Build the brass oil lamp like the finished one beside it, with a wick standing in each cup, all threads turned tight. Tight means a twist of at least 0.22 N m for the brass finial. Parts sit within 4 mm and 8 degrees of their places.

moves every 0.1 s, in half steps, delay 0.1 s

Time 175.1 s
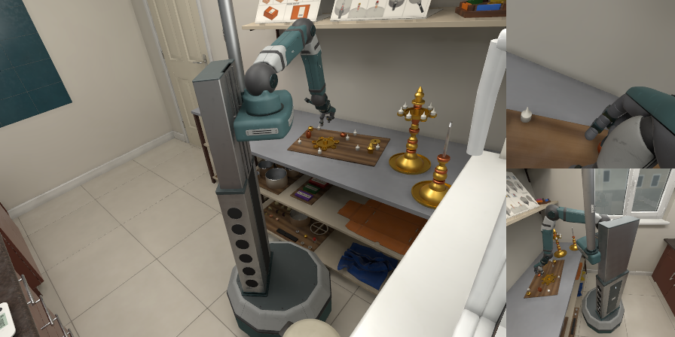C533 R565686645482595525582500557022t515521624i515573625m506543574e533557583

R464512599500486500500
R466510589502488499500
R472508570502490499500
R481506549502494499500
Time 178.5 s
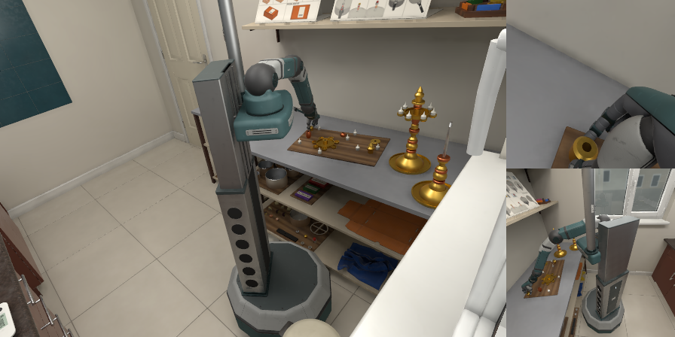C533 R551708674479595522572500570012t515528624i515566625m506544566e523589590

R500486500
R500470497m500501498
R500452497
R507438485500502500500
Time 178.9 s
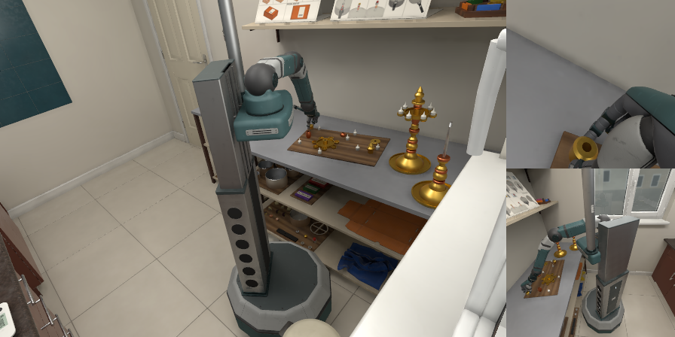C533 R551702674479595522572500570013t515528624i515566625m506544563e523583591

R516428468500504500500
R526434444500508500500
R536448421498512501500
R541458408498514501500
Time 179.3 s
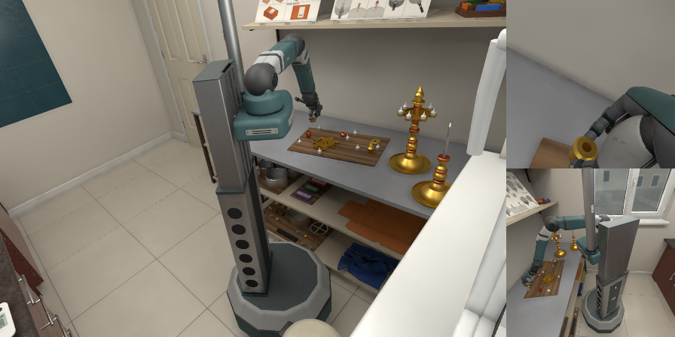C533 R557688663480595524576500566013t515528624i515566625m506545563e527564588

R545462402500516500500
R545464402500516500500
R546466404498516501500
R546466404498518501500
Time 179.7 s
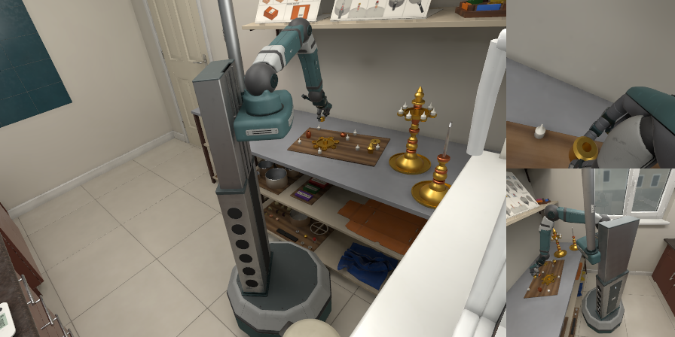C533 R566680642483595526583500556013t515528624i515566625m506545563e534551580

R546464404500518500500
R546464401500518500500
R546464401498520501500
R546464401498520501500
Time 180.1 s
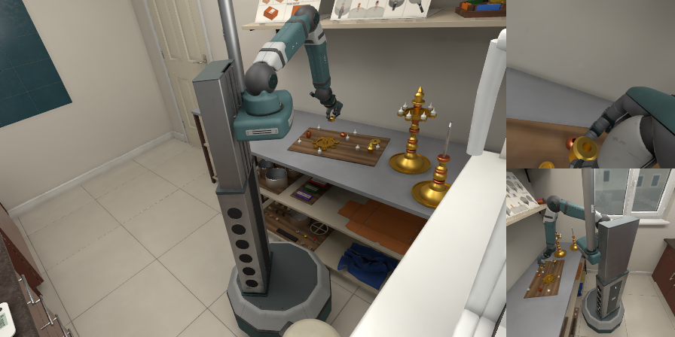C533 R576673622486595528590500544013t515528624i515566625m506545563e540540571

R548464403500520500500
R548464403500522500500
R546464401500522500500
R546464401498522501500
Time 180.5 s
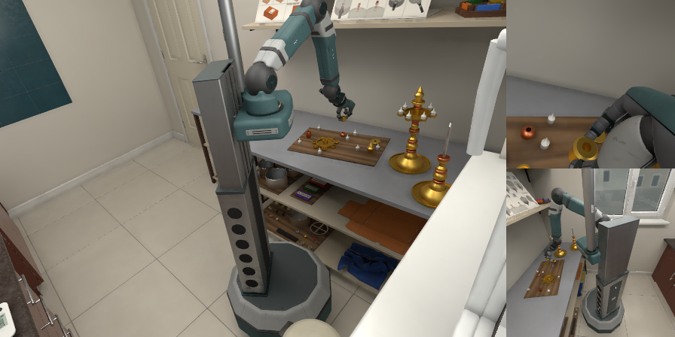C533 R587664599492595531596500527013t515528624i515566625m506545563e545532559

R546464401498522501500
R546464401499522498500
R546464401499522498500
R546464401500524500500
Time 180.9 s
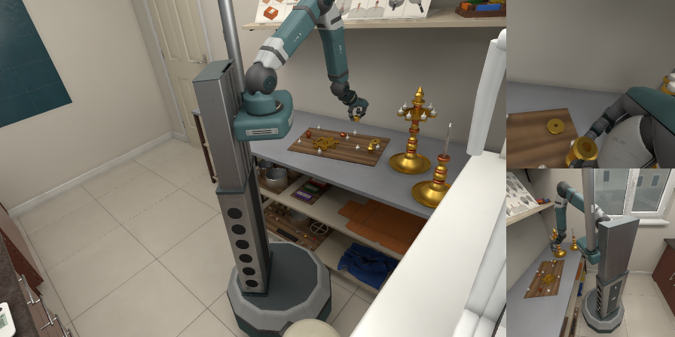C533 R596657581497595531599500512013t515528624i515566625m506545563e548524546

R546464401500524500500
R545464400498524501500
R544464401498524501500
R545464402500524500500
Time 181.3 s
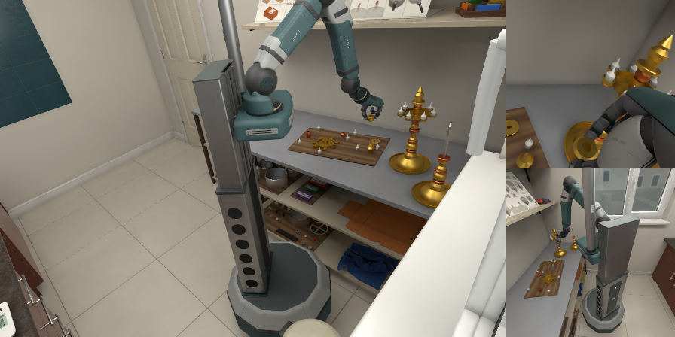C533 R606649561502595531600500494013t515528624i515566625m506545563e547518533

R546464401500524500500
R545464400500522500500
R545464400499522498500
R545464400499522498500
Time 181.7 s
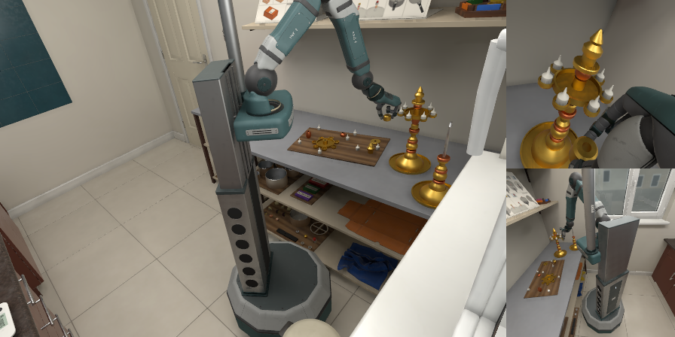C533 R616642541507595531597500477013t515528624i515566625m506545563e546513522

R545464400500522500500
R544464401498520501500
R544464401498520501500
R544462401500520500500
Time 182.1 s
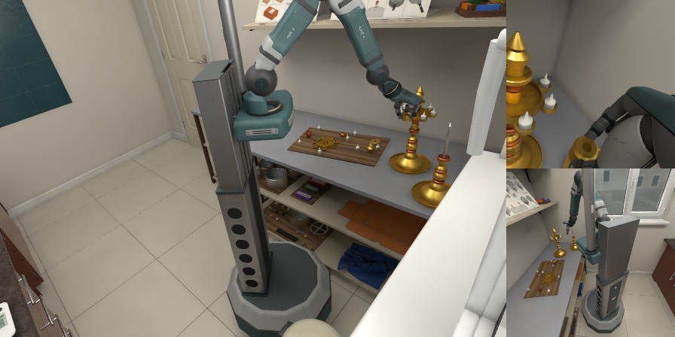C533 R626634520511595529593501462013t515528624i515566625m506545563e544511513

R544462401499520498500
R540466406499518498500
R536470414500516500500
R531476430500512500500
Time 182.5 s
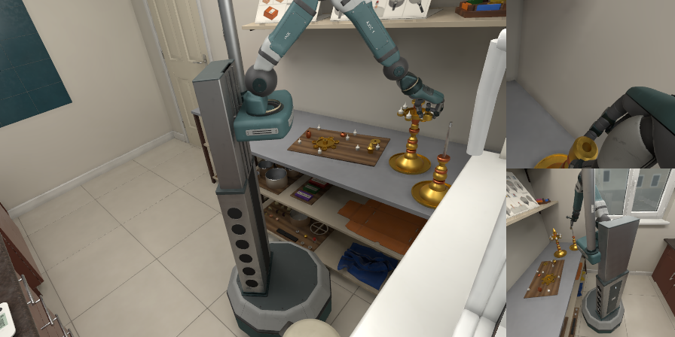C533 R635627501515595527587501450013t515528624i515566625m506545563e543511506

R520482450499508498500
R510490470
R503496488
hold
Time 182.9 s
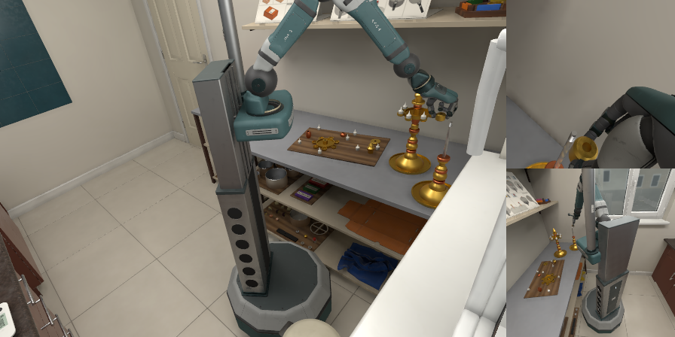C533 R638624494517595526585500447013t515528624i515566625m506545563e543511503

R499498498500500500500
hold
hold
R507500500
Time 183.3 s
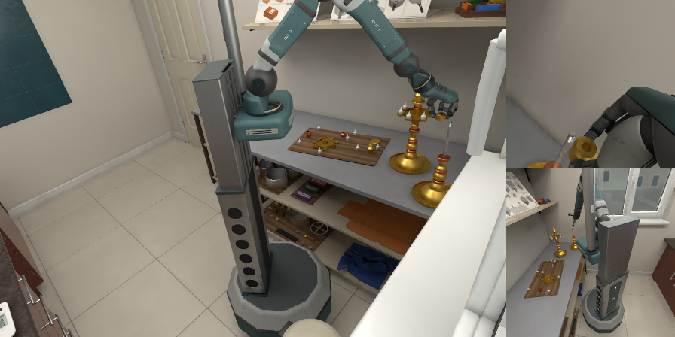C533 R638624494517595526585500447013t515528624i515566625m506545563e543511503

R517502500
R527504500
R537504500500498500500
R537506500
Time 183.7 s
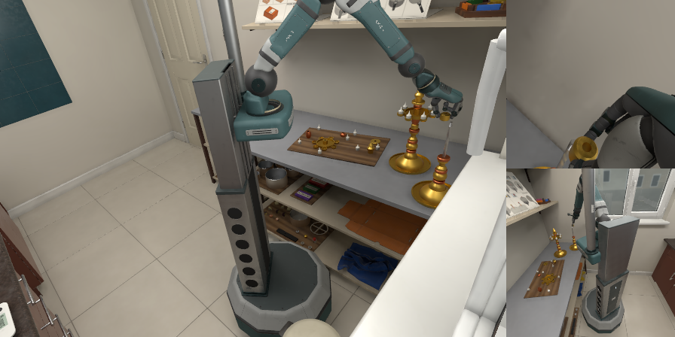C533 R644625494516595526585500447013t515528624i515566625m506545563e547514503

R530504500
R517504500
R506506498
R502508499
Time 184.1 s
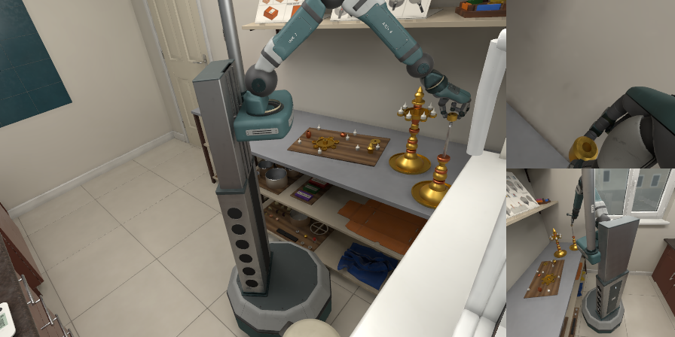C533 R648626494516595526585500447013t515528624i515566625m506545563e550517503

R500510500t499509498
R500510500
R500512500
R500508500
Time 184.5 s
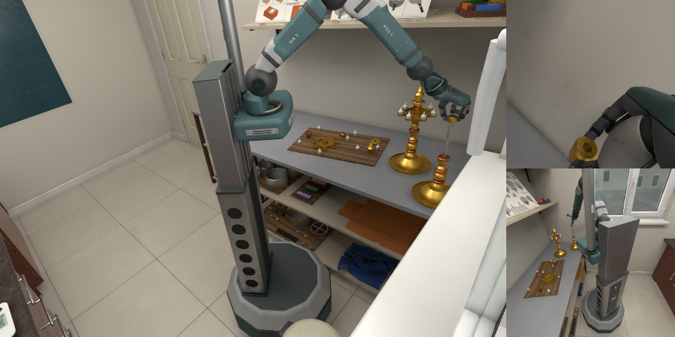C533 R648628494516595526585500447013t514528624i515566625m506545563e551518503

hold
Rt502509498
hold
R499500498
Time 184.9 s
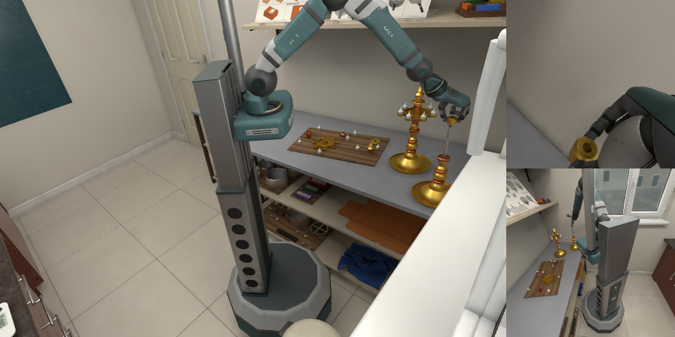C533 R648629494516595526585500447013t514527624i515566625m506545563e551519503

R500510500
R500522500
R500544500
R500566500
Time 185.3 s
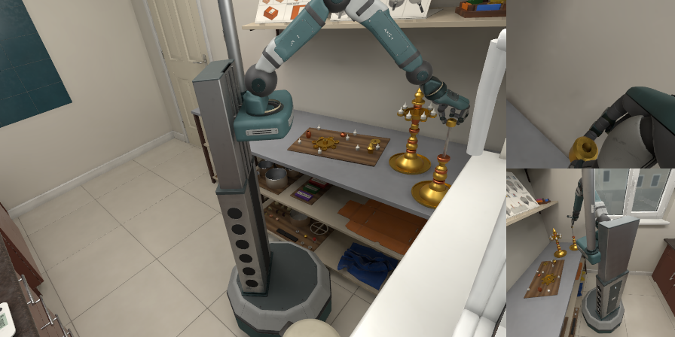C533 R648634494516595526585500447013t515527624i515566625m506545563e553521502

R500588500
R500598500
R500592500
R499576498
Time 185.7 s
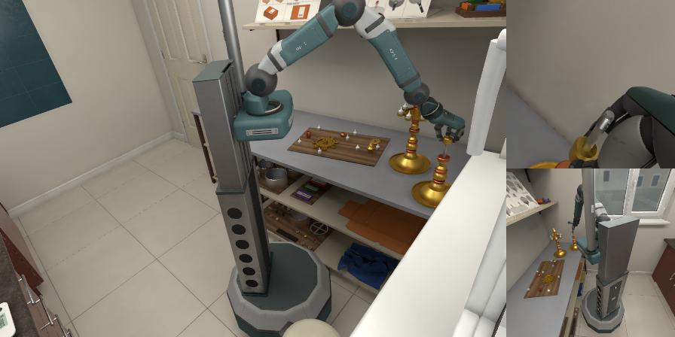C533 R648654494516595526585500448013t515527624i515566625m506545563e562533501

R499556498
R497538500i501492498
R500522500t500504499i500496499
Rt500499500i500501500
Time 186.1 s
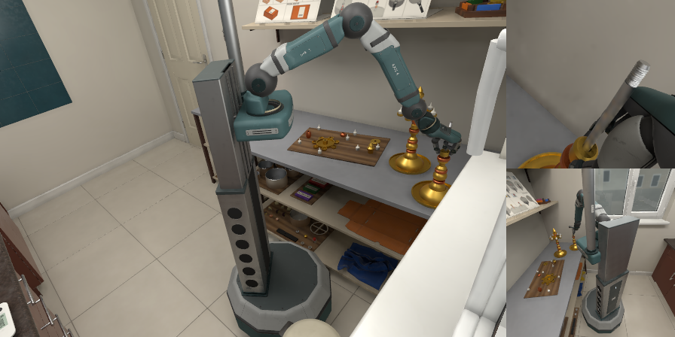C533 R648663494516595526585500448013t515527624i515566625m506545563e565540500

R499502498t500497500i500502500
Rt500496500i500504500
Rt500496500i500504500
Rm500499502
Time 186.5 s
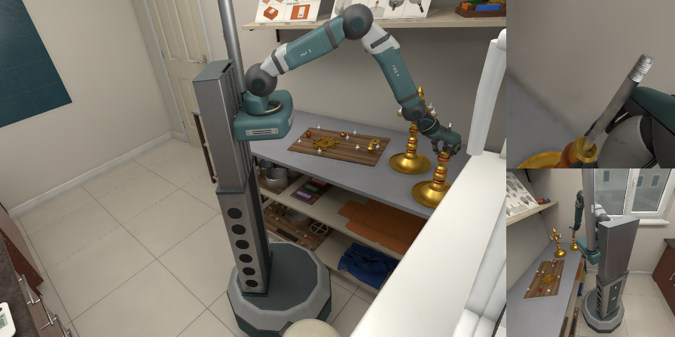C533 R648663494516595526585500447019t515523624i515570625m506545563e565540500

Rt500498500i500502500m500499506
R495498494
R489496481500504500500t501499500i500501500m500500506
R478492467500508500500m500500506
